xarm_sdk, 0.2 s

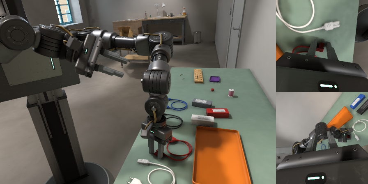R 529 252 1191, 36 82 -44, 44 -57 -69, 34. L 549 341 834, 3 -9 -100, -95 -32 0, 32. Camera 1034 64 1355, -82 38 -42, 45 89 -8
right.set_servo_cartesian([528.9, 251.7, 1191.5, -122.3, -34.7, -3.9])
right.set_gripper_position(264)
left.set_servo_cartesian([548.9, 340.7, 833.9, 179.9, -5.3, -71.0])
left.set_gripper_position(246)

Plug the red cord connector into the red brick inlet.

right.set_servo_cartesian([528.9, 251.5, 1191.5, -122.3, -34.7, -3.9])
left.set_servo_cartesian([549.0, 340.6, 833.9, 180.2, -4.9, -71.1])
left.set_gripper_position(0)
